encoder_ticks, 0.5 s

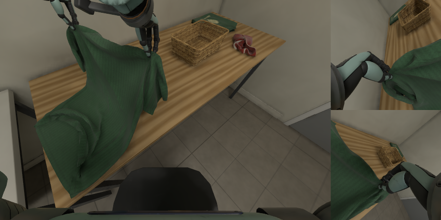R joints 149 29 -106 91 132 -94 135, 488 45 304, 1 -1 -100, 92 -39 1, 0, tips 14 29 105, 18 42 105, 3 41 107. L joints 84 64 -31 69 108 -102 32, 651 337 304, 1 0 -100, -95 32 -1, 1, tips 11 -30 105, 18 -43 106, 3 -43 108. Torso joints 193. Base. Head 0 48. Camera 168 2 497, 52 0 -86, 0 -100 0
3741,2383,840,3089,3545,977,3584,0,14,29,105,18,42,105,3,41,107,2998,2772,1696,2832,3272,889,2414,1,11,-30,105,18,-43,106,3,-43,108,193,0,0,2048,2047,2594

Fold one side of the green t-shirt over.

3675,2359,830,3051,3522,1006,3552,0,18,65,85,14,17,91,5,26,97,2975,2719,1684,2757,3234,919,2361,0,18,-68,83,15,-19,92,5,-27,98,246,0,0,2048,2047,2593
